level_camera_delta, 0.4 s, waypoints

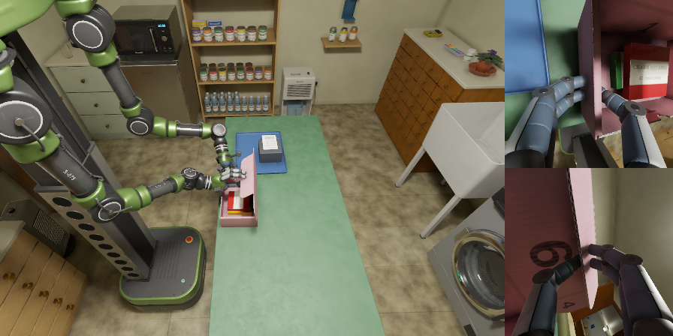R -45 829 700, 94 -35 0, -35 -94 0, 0, tips 0 -9 143, 12 6 144, -12 6 144. L -98 981 821, 36 88 -30, -11 -28 -95, 4, tips 0 11 144, 12 -10 145, -12 -10 145. Base. Camera 1870, -1 74 67, 100 1 0

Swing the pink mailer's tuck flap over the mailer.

R495498499500500508500t500499500i500501500m500501500 L499501499500500501499t500501500i500499500m500499500 B500500500
